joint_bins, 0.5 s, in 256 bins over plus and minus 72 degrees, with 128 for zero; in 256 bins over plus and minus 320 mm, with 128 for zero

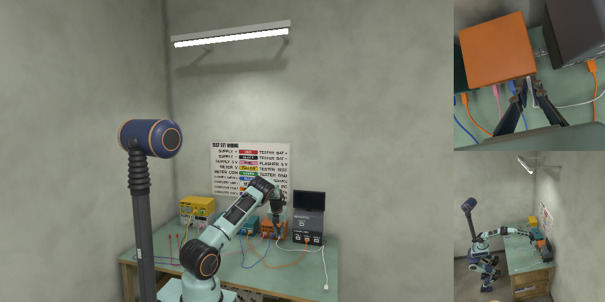R joints 28 58 32 66 -32 43 6, 751 -127 792, 37 0 -93, 0 -100 0, 12. Torso joints 235. Base. Camera -752 -421 1510, 92 37 -15, 37 -93 -3

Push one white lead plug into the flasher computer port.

126 131 128 121 128 131 127 0 128 128 128 128
